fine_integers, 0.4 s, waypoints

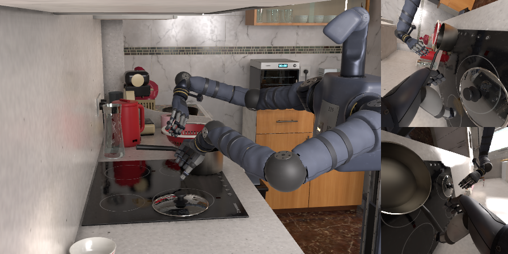R 569 -435 1078, 54 6 -84, -32 94 -14, 62, tips 15 9 125, 21 85 126, 4 86 125, -12 86 122, -28 88 109. L 559 -83 1027, 54 -18 -82, 16 98 -11, 76, tips 15 -1 124, 21 -92 125, 4 -92 125, -12 -93 122, -28 -94 108. Camera 704 1279 1493, -12 -97 -23, -99 12 0
56940,-43509,107778,-4705,25274,-515,6158,1456,878,12456,2102,8521,12571,404,8551,12540,-1246,8642,12171,-2756,8830,10942,55910,-8337,102745,1657,25384,-1986,7613,1497,-117,12429,2101,-9224,12550,404,-9237,12529,-1245,-9297,12157,-2799,-9394,10750

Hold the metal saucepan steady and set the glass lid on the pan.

59472,-42664,107409,-2788,26624,2247,6136,1458,848,12456,2100,8538,12571,399,8457,12538,-1248,8623,12170,-2790,8766,10938,56091,-8379,101820,1621,25385,-2008,7592,1519,-144,12403,2098,-9165,12553,402,-9232,12530,-1251,-9256,12155,-2716,-9429,10687
